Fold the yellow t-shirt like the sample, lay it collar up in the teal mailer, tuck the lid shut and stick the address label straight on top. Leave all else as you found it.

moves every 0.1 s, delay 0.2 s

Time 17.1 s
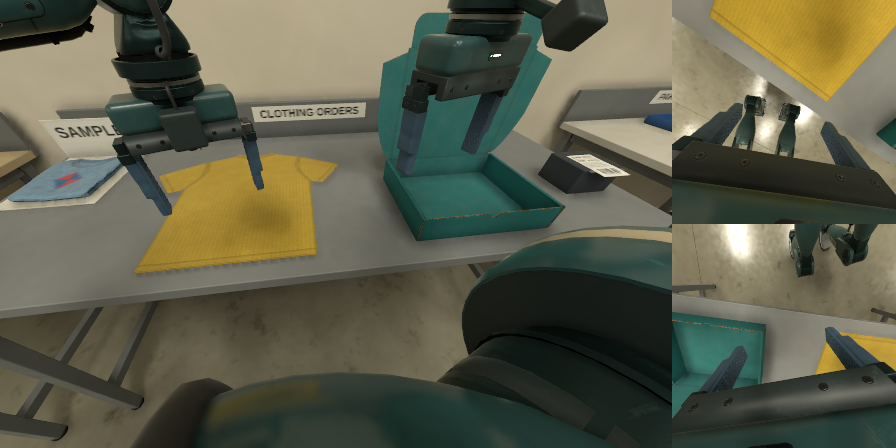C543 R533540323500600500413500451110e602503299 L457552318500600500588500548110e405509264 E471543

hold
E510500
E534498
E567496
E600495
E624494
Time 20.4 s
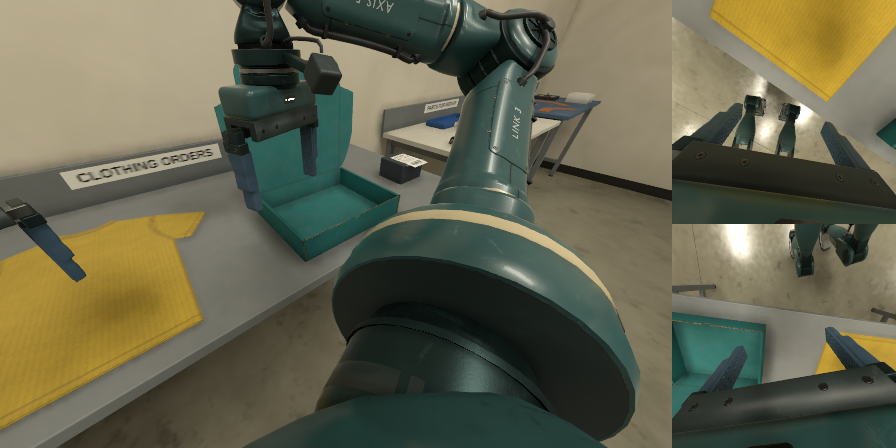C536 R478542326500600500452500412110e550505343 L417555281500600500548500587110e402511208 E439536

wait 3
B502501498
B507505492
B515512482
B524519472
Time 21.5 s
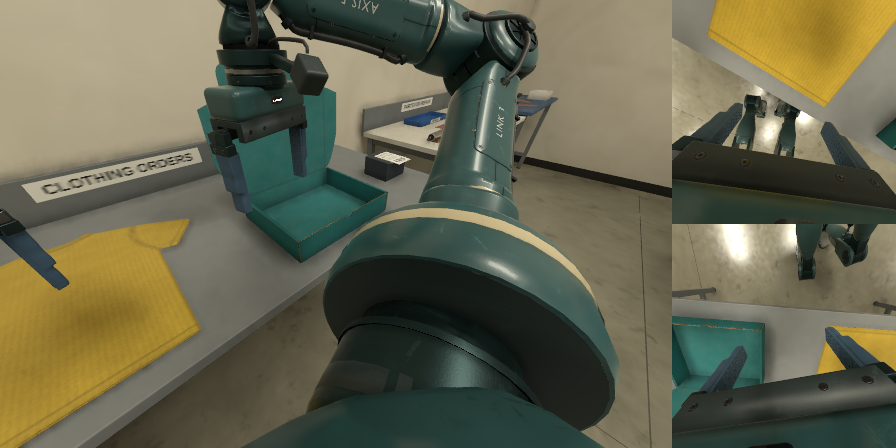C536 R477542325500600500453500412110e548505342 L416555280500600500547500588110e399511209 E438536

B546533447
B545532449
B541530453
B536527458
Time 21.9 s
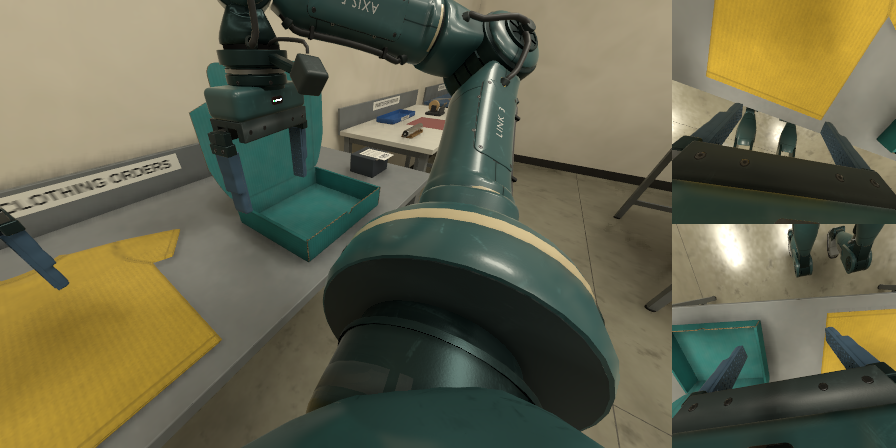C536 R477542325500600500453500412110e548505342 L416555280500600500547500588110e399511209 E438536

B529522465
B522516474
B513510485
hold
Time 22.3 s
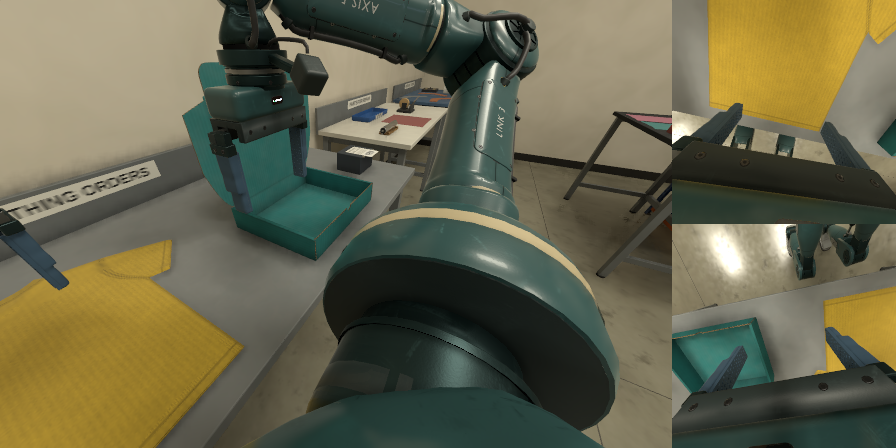C536 R477542325500600500453500412110e548505343 L416555280501600500547500588110e401511208 E438536

hold
hold
hold
hold
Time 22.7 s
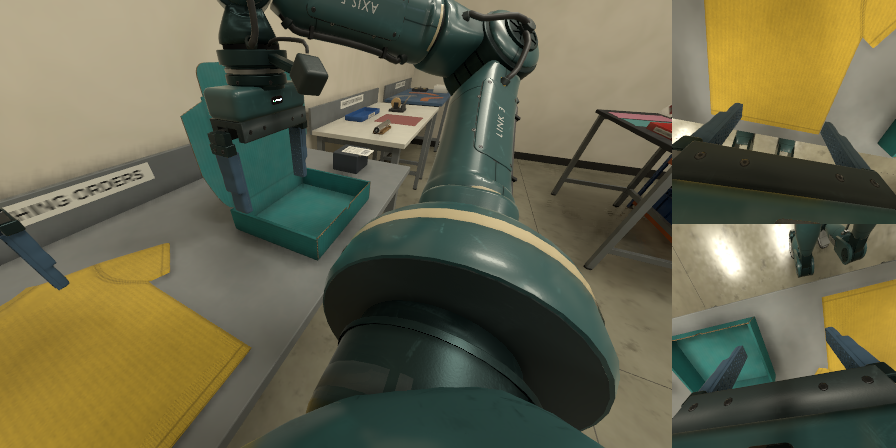C536 R477542325500600500453500412110e548505343 L416555280500600500548500588110e402511207 E438536

E503500
E520503
E550507
E585512
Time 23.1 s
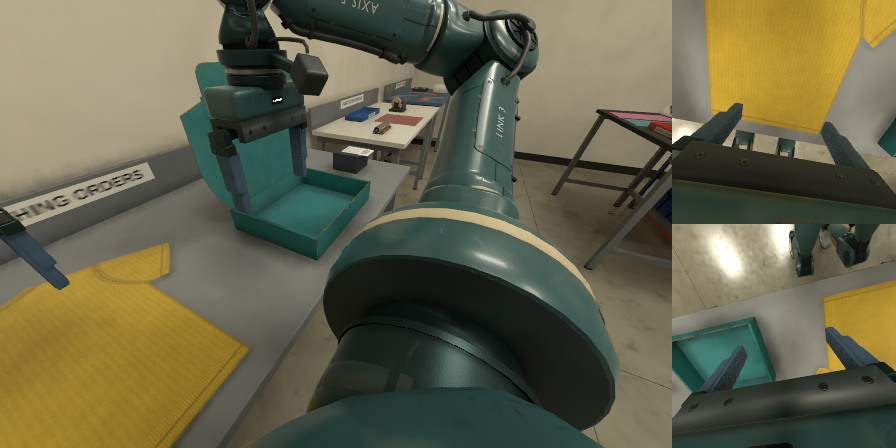C536 R477542326500600500453500412110e549505343 L416555281500600500548500588110e402511208 E438536

E616517
E637520
E646521
E642520
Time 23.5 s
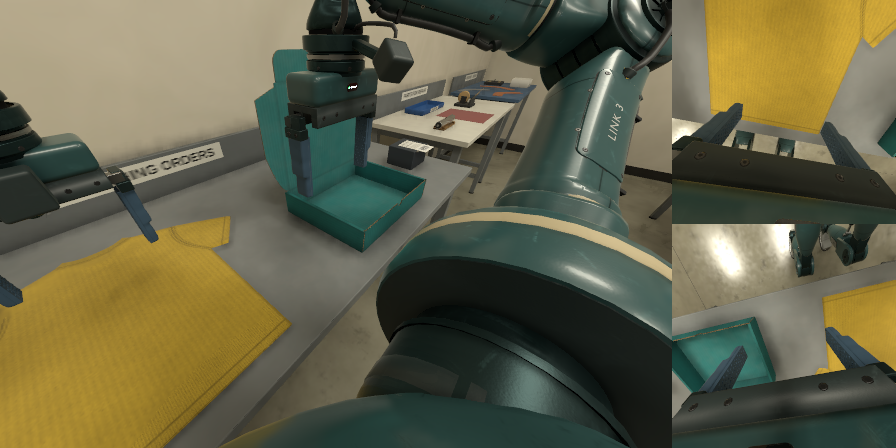C539 R512541327500600500425500433110e585504319 L439554306500600500575500566110e400510243 E459539

E624518
E594514
E557509
hold
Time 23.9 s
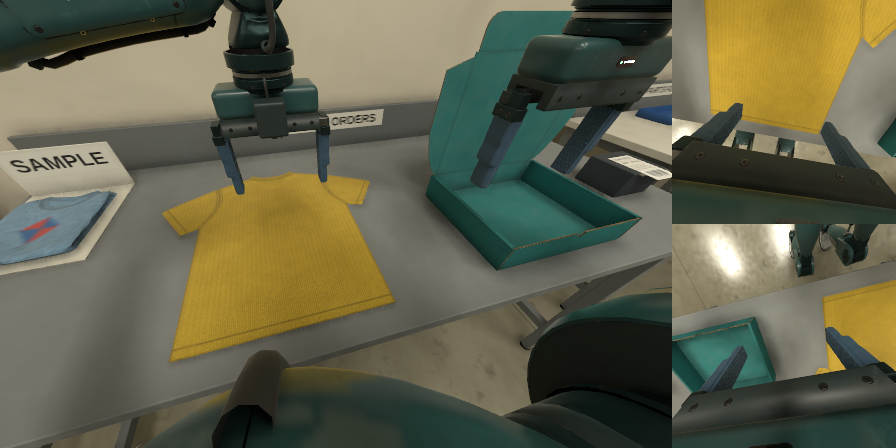C544 R563539305500600500401500485110e620503258 L491552327500600500599500514110e424509295 E492544

hold
hold
hold
hold
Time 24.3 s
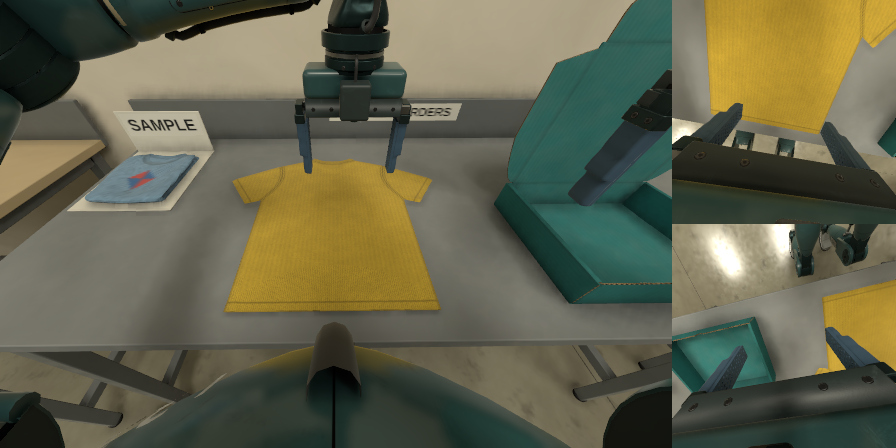C545 R573539295500600500400500499110e623502240 L505552327500600500600500500110e433508305 E500545

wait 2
R501500500
R503500501501501501500
R506500503501503503500
R509500505502505504500e504507494
R512501506502506505500e505509491
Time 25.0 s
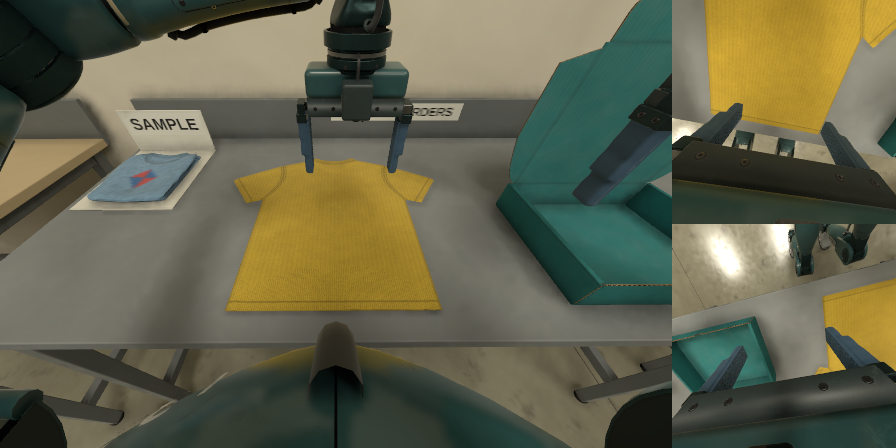C545 R574539295498600501400498501110e624504240 L505552327500600500600500500110e434508305 E500545

R514502506503506506500e508515491
R517504508503507507500e510519492
R519505510503509508500e510522492
R519507511503509510500e510525493
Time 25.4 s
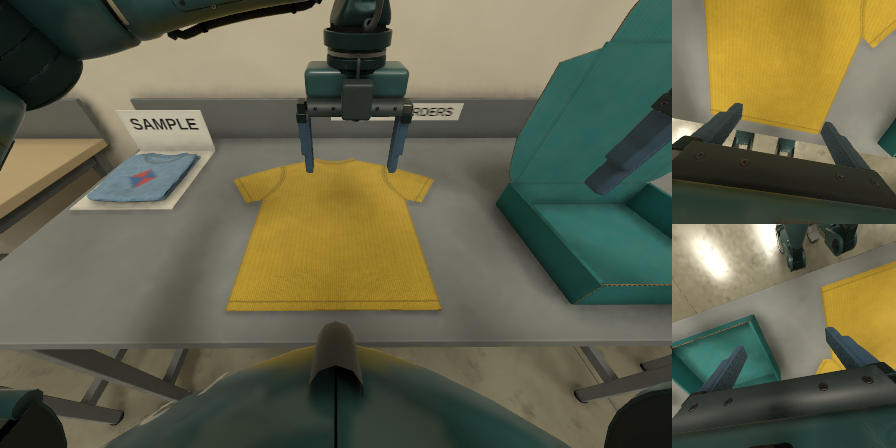C545 R580540298490599505401489510110e627510236 L505552327500600500600500500110e434508305 E500545

R519510512503509511500e510528494
R519513514503509511500e510532497
R518516517503508511500e509535501
R514519519502507512500e508537504
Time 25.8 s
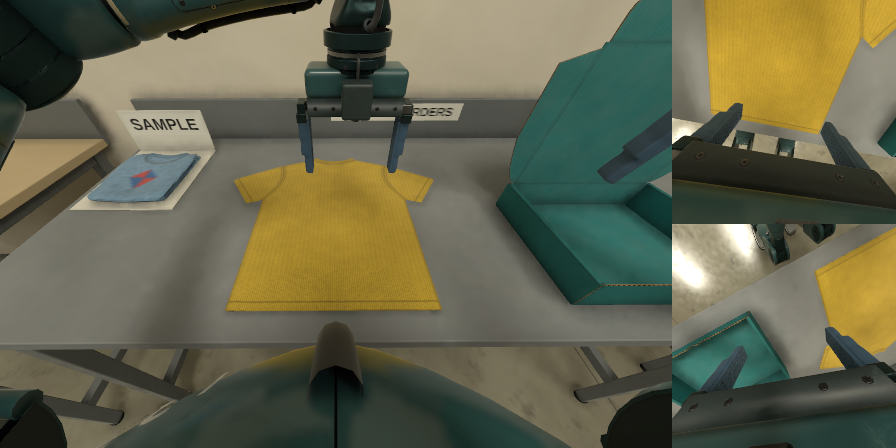C545 R589543303476596512406474523110e631522234 L505552327500600500600500500110e434508305 E500545

R510522522501505512500e506536510
R504525524501504511500e504536517
R498527527500503510500e501535521 Le499501500
R491527530500501509500e499533527
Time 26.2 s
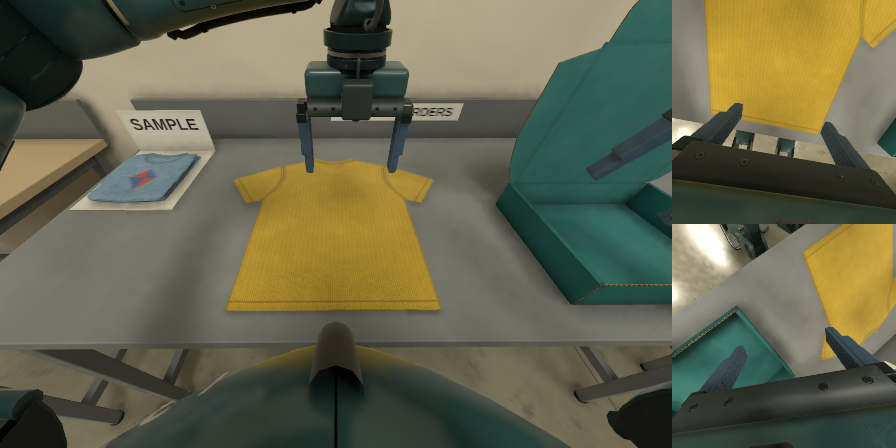C545 R594552312461590517415457530110e633537238 L505551327500600500600500500110e434508305 E500545

R484525533500498508500e496527531
R478526534499497506500e492524537
R472522535499496503500e489517541
R467520534499494500500e486512543
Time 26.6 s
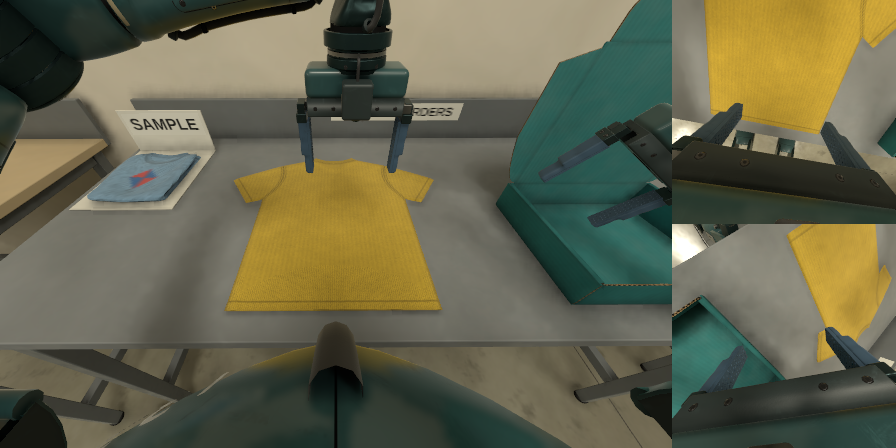C545 R589563325449585516420447530110e632549251 L505551327500600500600500500110e434508305 E500545

R464517533499493498500e484505543
R462514532500493496500e482499542
R462510530501493493500e480493541
R463507528502493491500e479488538
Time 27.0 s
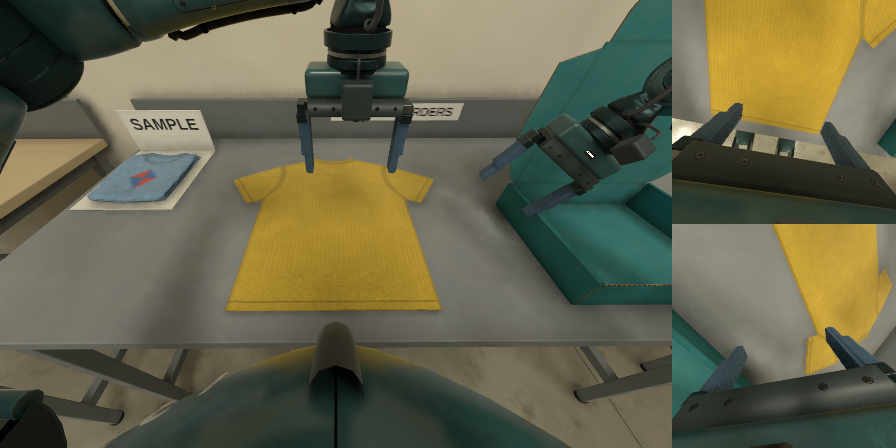C545 R575571339450586509417449523110e625552270 L505552327500600500600500500110e434508305 E500545

R466505525503493489500e478485535
R469503524504493488500e476480534
R473500522505494487500e477477529
R478497520505495486500e477475524 Le499499499
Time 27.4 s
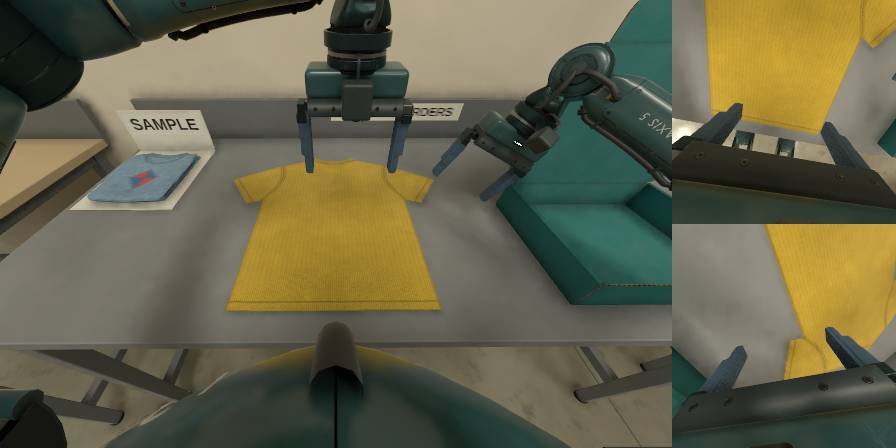C545 R560574351462592507409461512110e615546285 L505552327500600500600500500110e434508305 E500545

R483495518505496486500e477474522
R487494518506497486500e479475517
R490493516506497487500e481476513
R493492514506498488500e483478510
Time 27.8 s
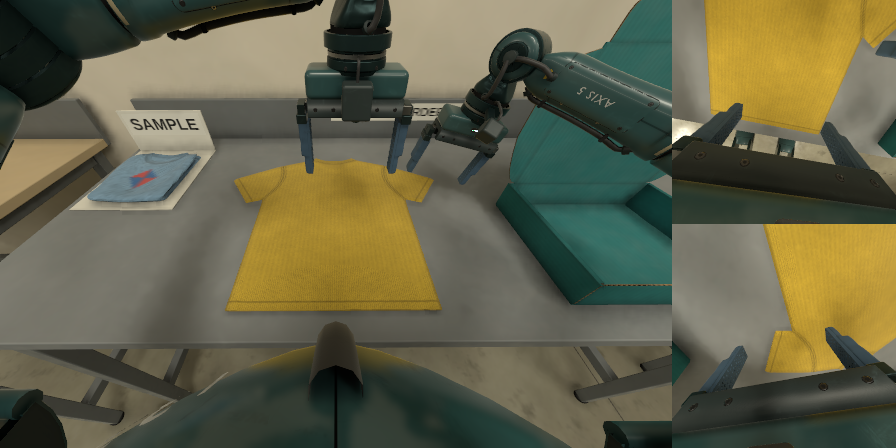C545 R552573359480597512402480504110e606536295 L505552327500600500600500500110e434508305 E500545

R496492512505498490500e486481507
R498492510505499491500e488483505
R499494508504499493500e491487503
R499495506503500495500e493490502
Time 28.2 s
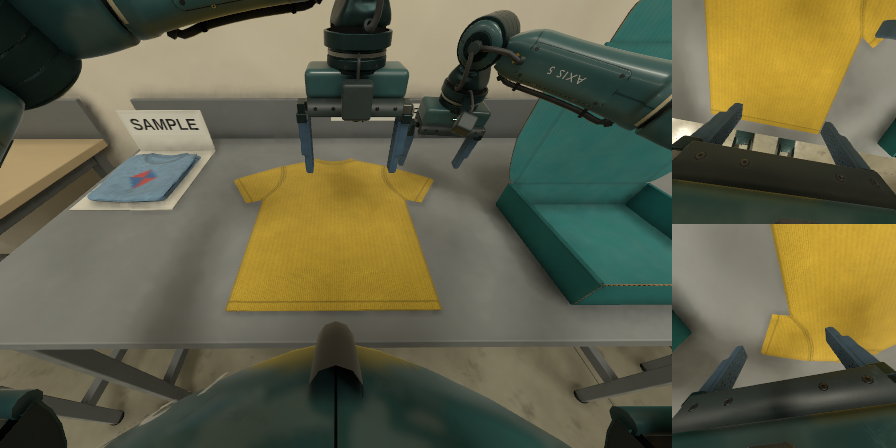C545 R550569364495598518400495501110e600527298 L505552327500600500600500500110e434508305 E500545

R500497503501500497500
hold
hold
hold
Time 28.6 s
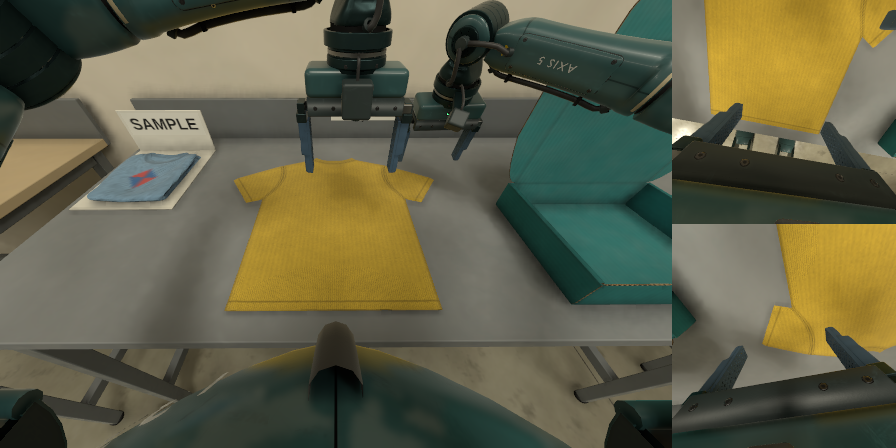C545 R550568366500598521400500500110e597524299 L505551327500600500600500500110e434508305 E500545

hold
R501502504500500500491 L506503494500500500492
R502504508500500500479 L513506488500500500481
R504507512 L518509483
R505508514499500500478 L520511480500500500480
R505510515 L523515478
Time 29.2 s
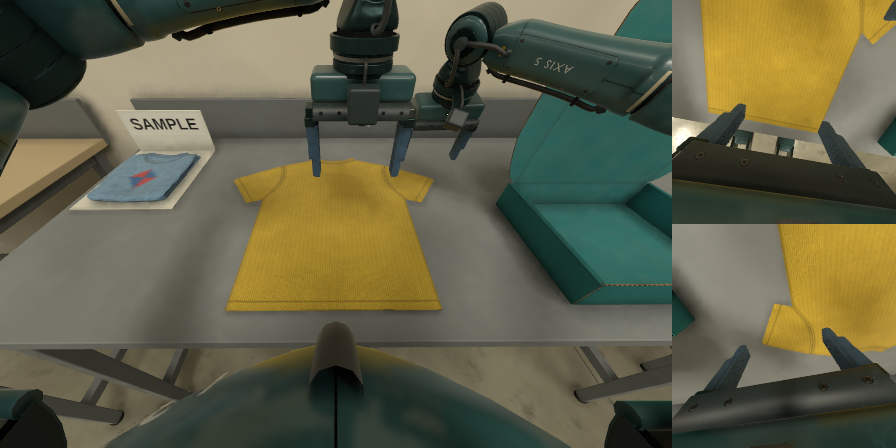C545 R550569368500598520400500500092e596525300 L508553324500600500600500500093e437508305 E500545

R504511515499500500481 L525518477500500500483
R505513516 L525522476
R505514516499500500485 L524524477500500500485
R505516515 L523527478
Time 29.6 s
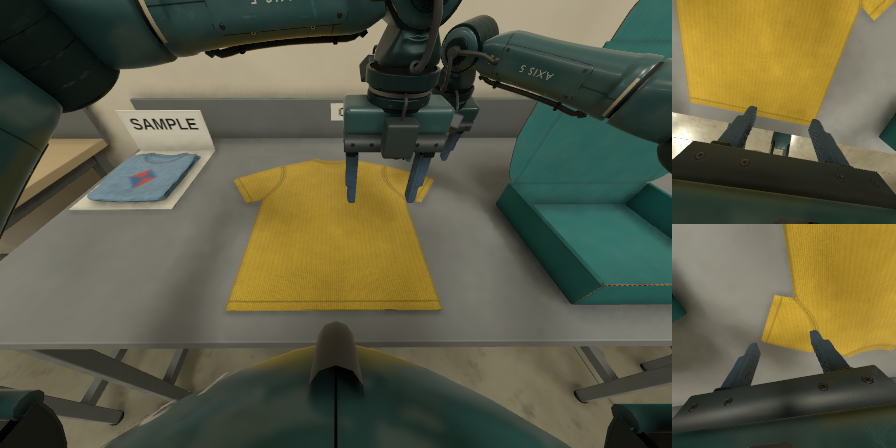C545 R553573374500598519400500500061e592528302 L518560315500600500600500500065e444510306 E500545

R505517514500499500491 L522529479500500500489
R505518512500499500500 L520530481
R504517511499500500496 L517530484500500500495
R503518509 L514530487
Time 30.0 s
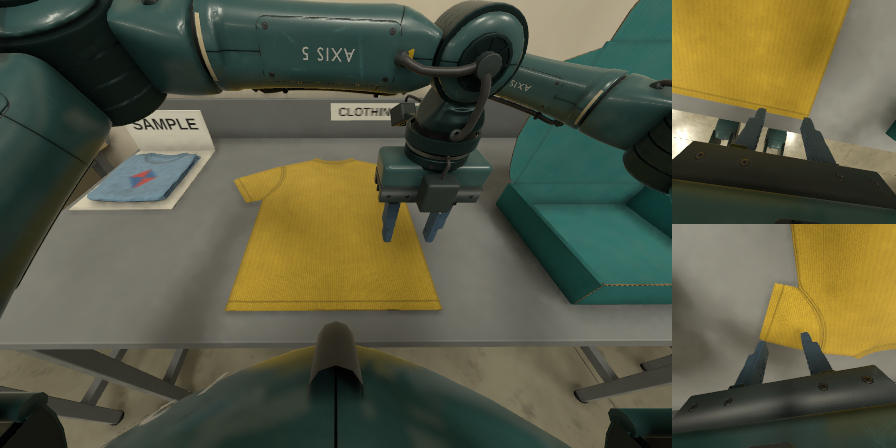C545 R555580380500598518400500500043e589531305 L527571305499600500600501500045e453514307 E500545

R502518507500500500500 L512530489500500499497
R502517505 L509529491e511510501
R501515504501500500497 L507528492
R501513503 L505524495
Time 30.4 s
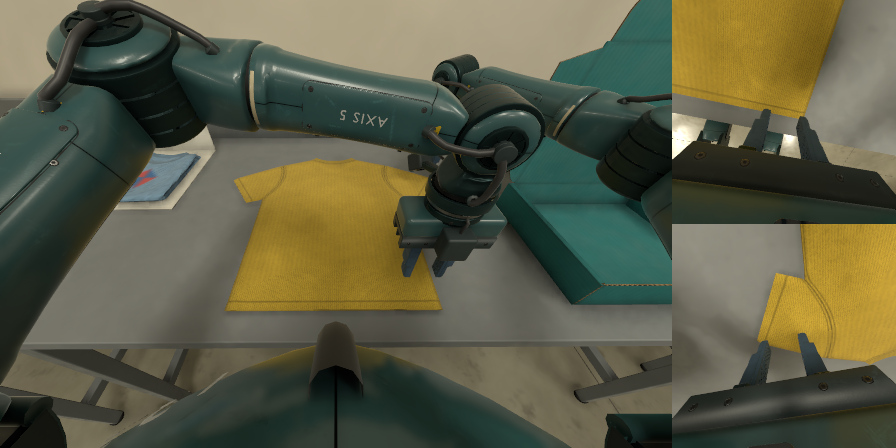C545 R556588383500599517400500500039e586535306 L533584300500600500600500500037e459519307 E500545

R501511502 L504519497
R501506501 L502511498
R500502501
hold
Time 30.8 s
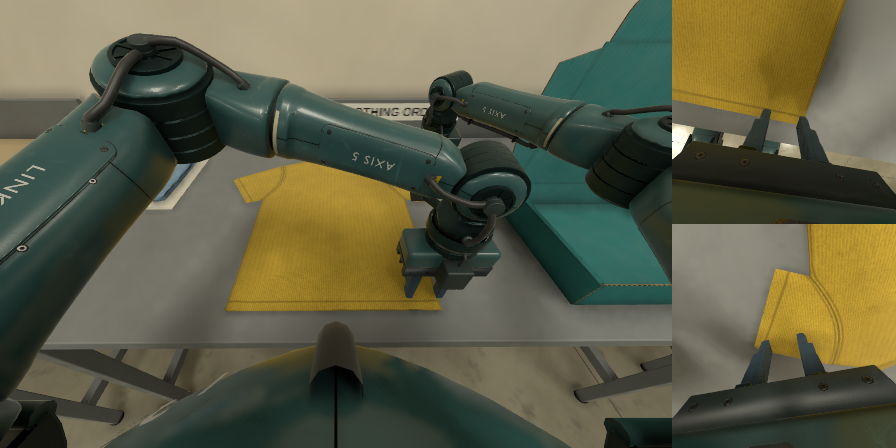C545 R557593385500598518400500500036e586537307 L535593298500600500600500500037e462522308 E500545

hold
R502503500 L501503500
R504507500 L503506500
R505509500 L503508499
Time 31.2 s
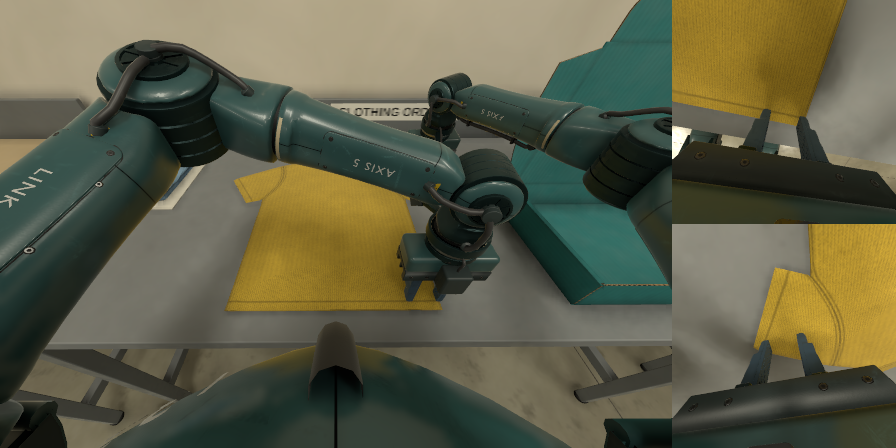C545 R557593385500598518400500500036e586537307 L535594298500600500600500500037e462523308 E500545

R504509500 L503507499
R502505500 L502505499
hold
R500500500
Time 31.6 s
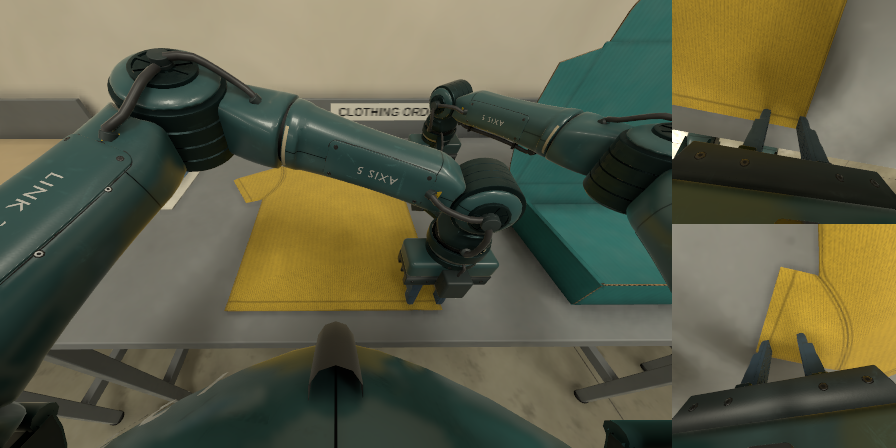C545 R559597385500598518400500500036e587539307 L536596297500600500600500500037e464524308 E500545

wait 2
R500502500 L500502500
R500503500 L500503500
R500503500 L500503500
L500501500500500500497
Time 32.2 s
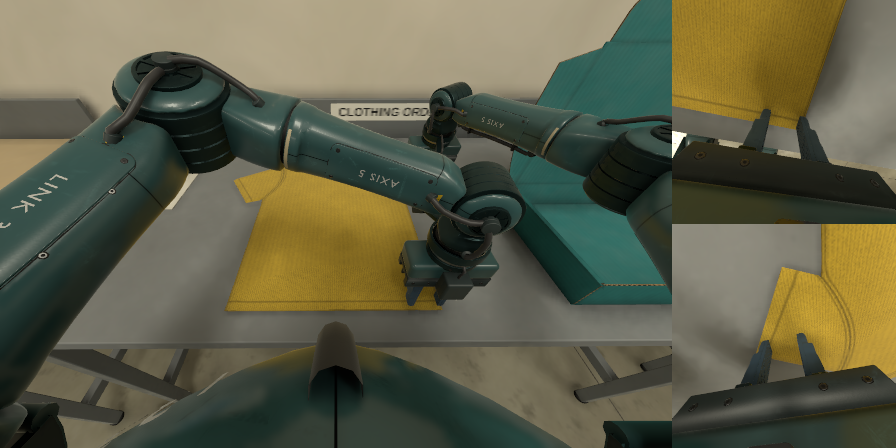C545 R559597385500598518400500500036e587539307 L537597297500600500600500500037e464525308 E500545

hold
hold
hold
hold
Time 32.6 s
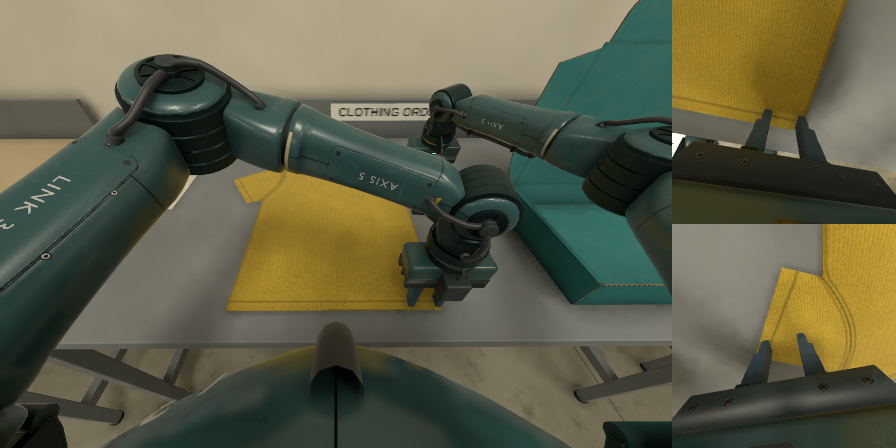C545 R559598385500598518400500500036e587539307 L537598297500600500600500500034e464525308 E500545

R500503500 L500502500
R500504500 L500503500
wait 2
R499504500499500500494 L499502500500500500496
R498504500499500500490 L498502500500500500490
R497504500 L497502501
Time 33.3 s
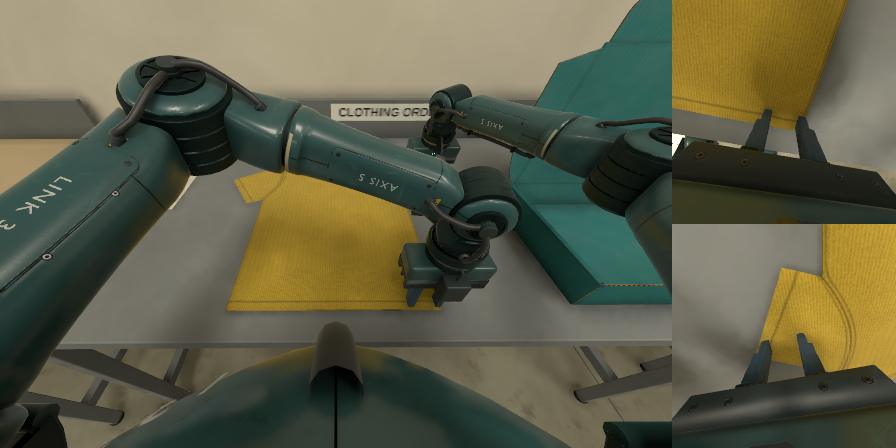C545 R559598385500598518400500500036e587540307 L537598297500600500600500500034e464525308 E500545

R498504500500500500494 L497502501500500500496
R498504500 L497502500
R498504500500500500495 L497502500500500501495
R497504500 L497502500
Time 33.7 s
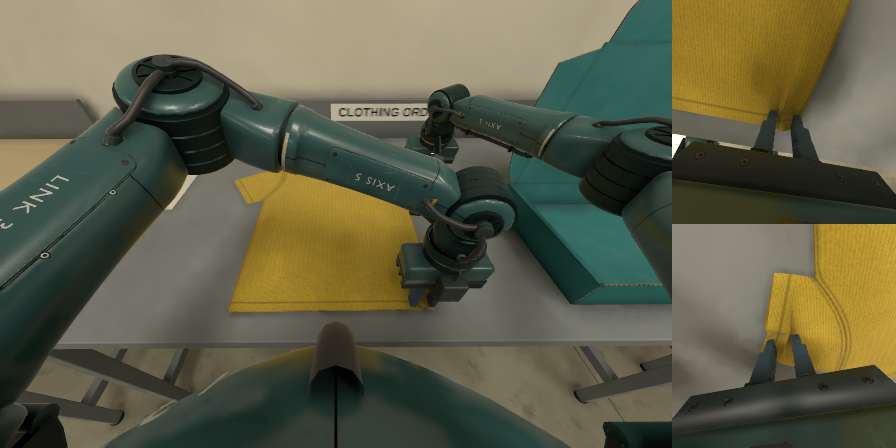C545 R558598385500598518400500500020e586540307 L536598297501600500600499500021e463525308 E500545

R497504500499500500495 L497502501500500500495
R497504500 L497502501
R498504500500500500497 L497502501500500500497
R497504500 L497502500
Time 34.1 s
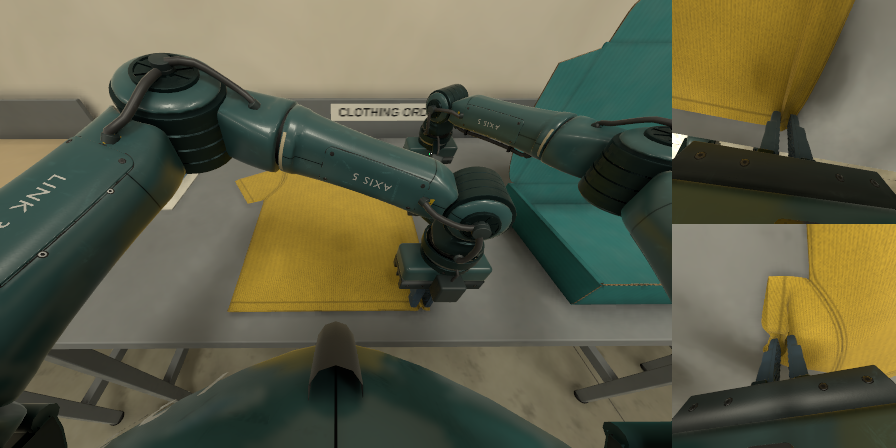C545 R557598385500598517400500500010e586540307 L535598297500600500600500500011e462525309 E500545

R498504500500500500495 L497502500500500500495
R497504500 L496502500
R497504500 L497502501
L498502501
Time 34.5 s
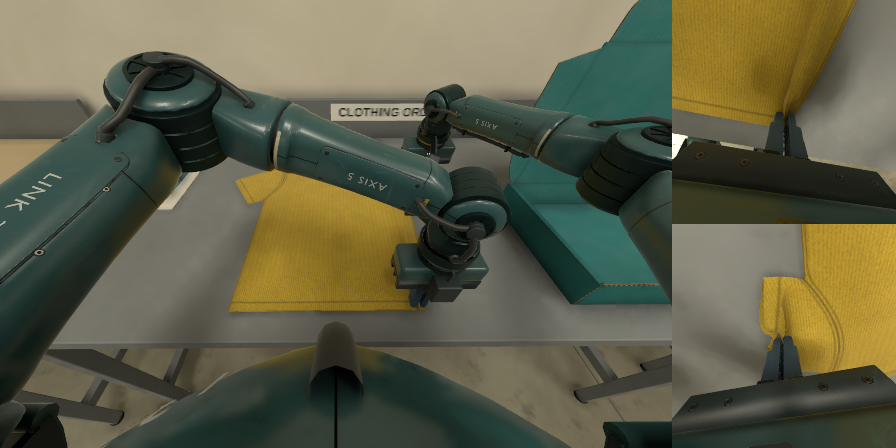C545 R556598385500598518400500500002e585540307 L534598297501600500600499500003e461524309 E500545

hold
hold
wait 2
R497493500500500499500 L498498500499500499500
R494483500501500499500 L497494500499500498500
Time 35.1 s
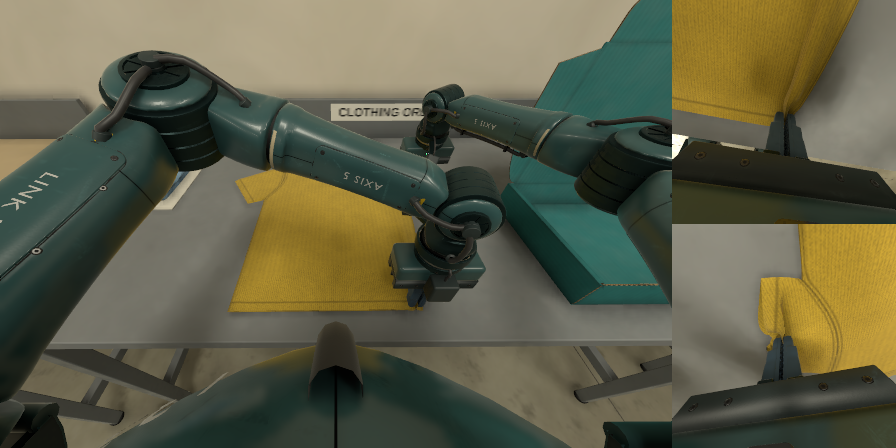C545 R555598385500598518400500500002e585540308 L533598297501600500600499500003e460524309 E500545

R491476500502500499500 L497491500500500497500
R490476499502499499500 L497491500500500496500
R488478500502499499500 L497492500500500495500
R485478500503500499500 L496493500500499495500
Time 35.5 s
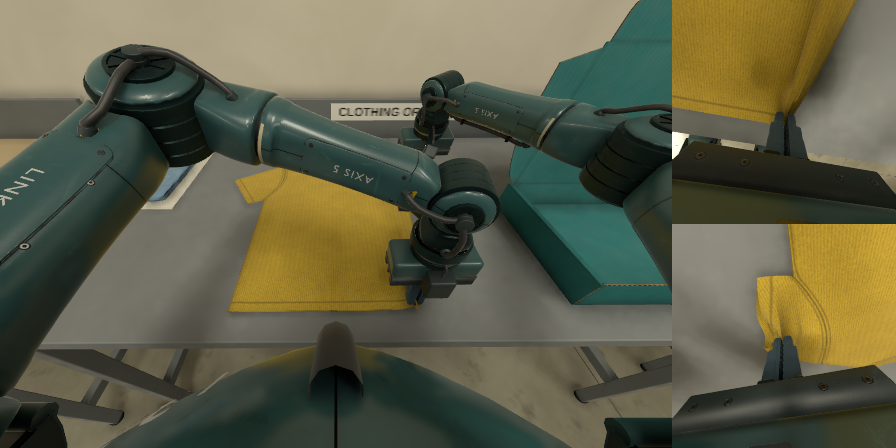C545 R552589385501598520400501500002e584535308 L532595297504600500600496499003e457523309 E500545

R482478500503500499500 L494493499500500495500
R480479500503500498500 L494493500500500495500
R477482500503500498500 L493493500500500494500
R474483500503500498500 L492494500500500494500
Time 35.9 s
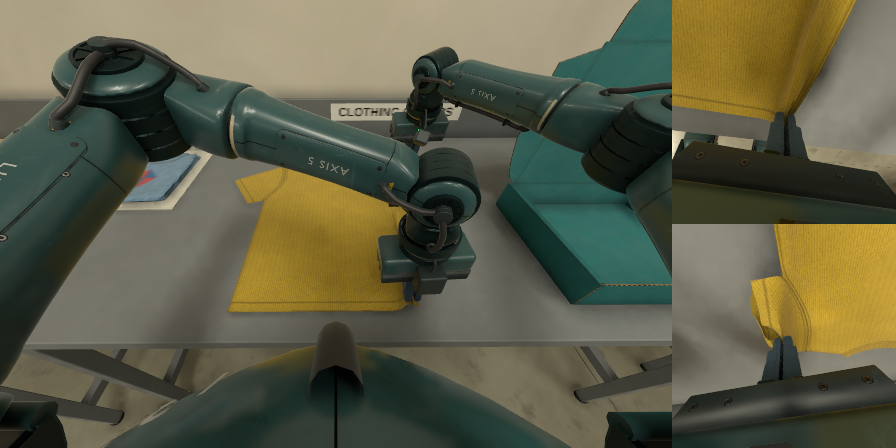C545 R545581385503597524400503499002e581531308 L529592297512599500599488500003e450522310 E500545

R471485499503499499500 L491495500500500494500
R469487500504499499500 L490496500500500494500
R468491500504500499500 L490496500500500494500
R469494499503500498500 L491497500500500494500
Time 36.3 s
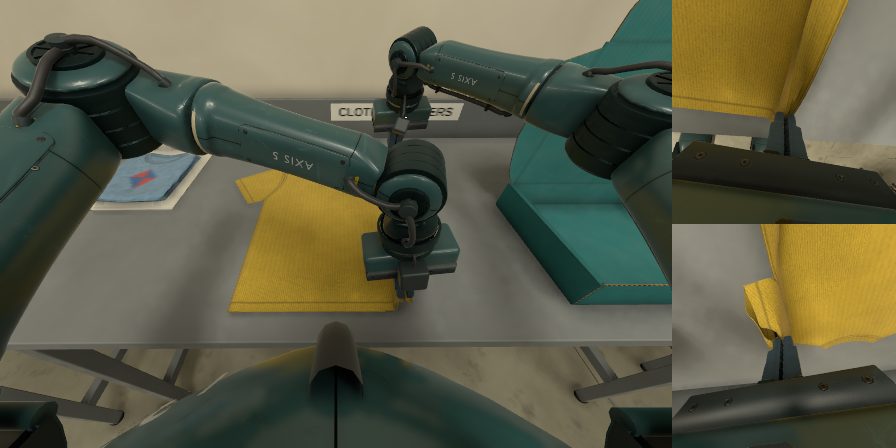C545 R533574385505596528400505499002e574527310 L526590297521598500598479500003e442522311 E500545

R480497499 L494499500
R492499500
hold
hold
